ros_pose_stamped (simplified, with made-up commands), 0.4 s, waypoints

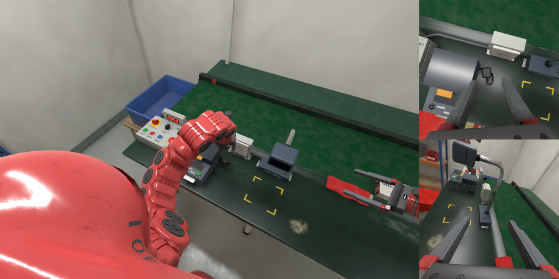R 672 -235 231, 25 89 -38, 96 -18 22, 80. L 629 229 179, 37 5 -93, 33 -94 8, 52. Camera 152 37 841, 56 32 -77, 50 -87 0
right_pose: {position: {x: 0.6721, y: -0.2350, z: 0.2311}, orientation: {x: -0.597, y: -0.577, z: -0.481, w: 0.281}}
right_gripper: {position: 0.0800}
left_pose: {position: {x: 0.6289, y: 0.2290, z: 0.1792}, orientation: {x: 0.967, y: 0.172, z: 0.189, w: 0.007}}
left_gripper: {position: 0.0520}

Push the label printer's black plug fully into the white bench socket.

right_pose: {position: {x: 0.6723, y: -0.2355, z: 0.2005}, orientation: {x: -0.597, y: -0.577, z: -0.482, w: 0.280}}
left_pose: {position: {x: 0.6287, y: 0.2286, z: 0.1483}, orientation: {x: 0.967, y: 0.171, z: 0.189, w: 0.007}}
